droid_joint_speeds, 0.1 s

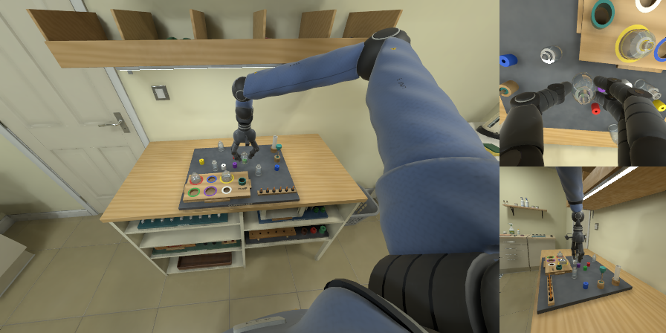R joints 111 38 -120 99 -69 10 72, 818 -254 117, 6 0 -100, 21 98 1, 36, tips 0 -30 176, 15 28 178, -15 28 178. Torso joints 711. Base. Head -20 41. Camera 137 -35 675, 70 -26 -66, -34 -94 0

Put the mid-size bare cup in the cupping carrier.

[0.02, -0.18, 0.16, 0.24, -0.09, 0.04, 0.42, 0.86, 0.000, 0.000, 0.000, 0.000, 0.000, 0.000, 0.000, 0.000, 0.000, 0.002, 0.000, 0.000, 0.00, 0.00, 0.00]
